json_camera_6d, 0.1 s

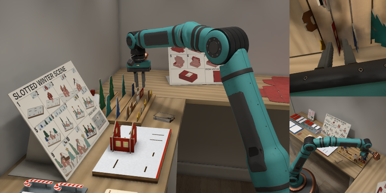R -22 -58 1585, 7 95 32, -98 0 21, 22. Base. Camera 548, 0 -94 -33
{"arm": {"position": [-0.022, -0.058, 1.585], "rotation": [-0.200, 0.324, -0.925, -0.977, -0.001, 0.212], "gripper": 0.022}, "base": [0.000, 0.000, 0.000]}

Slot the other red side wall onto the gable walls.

{"arm": {"position": [-0.019, -0.032, 1.592], "rotation": [-0.202, 0.323, -0.925, -0.977, 0.005, 0.215], "gripper": 0.022}, "base": [0.000, 0.000, 0.000]}
